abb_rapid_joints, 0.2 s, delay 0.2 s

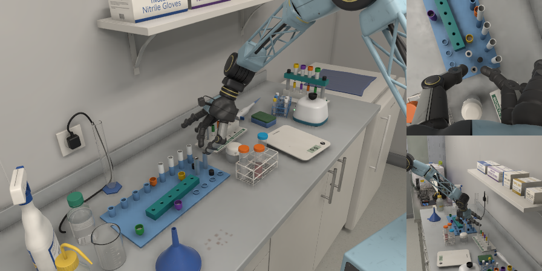R joints -11 32 -4 100 43 50 -18, 736 227 1003, 3 50 -87, 100 -5 1, 27, tips 0 -26 175, 30 124 157, 0 24 178, -30 121 160. Torso joints 480. Base. Camera -105 710 1592, 76 -43 -50, -52 -85 -5
MoveAbsJ [-10.6,32.2,-3.9,100.0,42.6,50.3,-18.5], vmax, fine, tool0;
g_MoveTo 27.2;
Set_thumb [0.0,-26.2,175.3];
Set_index [30.3,124.3,157.0];
Set_middle [0.0,24.3,178.3];
Set_ring [-30.3,121.2,160.1];
Set_torso [479.5];
Set_base [0.0,0.0,0.0];

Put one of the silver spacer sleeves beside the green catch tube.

MoveAbsJ [-10.0,33.8,-3.1,100.7,43.6,48.3,-20.2], vmax, fine, tool0;
Set_thumb [0.0,-26.3,175.3];
Set_index [30.3,124.4,156.9];
Set_middle [0.0,24.3,178.4];
Set_ring [-30.3,125.5,155.9];
Set_base [0.1,0.0,0.0];
